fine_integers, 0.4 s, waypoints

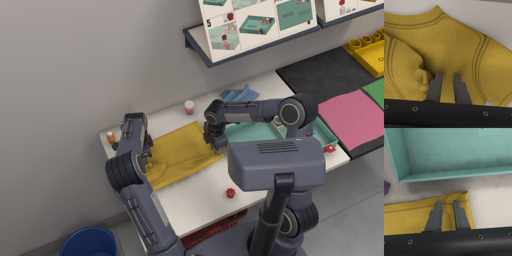R 471 -134 21, 0 0 -100, -100 0 0, 18. L 551 135 21, 0 0 -100, 100 -1 0, 19. Base. Camera -294 292 1274, 57 -24 -79, -42 -91 -2
47129,-13368,2108,22165,-22251,-12,1840,55140,13479,2124,22310,22090,-49,1876,0,0,0

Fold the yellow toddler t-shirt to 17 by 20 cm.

59215,-13088,6038,22143,-22245,-46,2239,66463,13429,6046,22327,22123,-18,2376,4,1,5
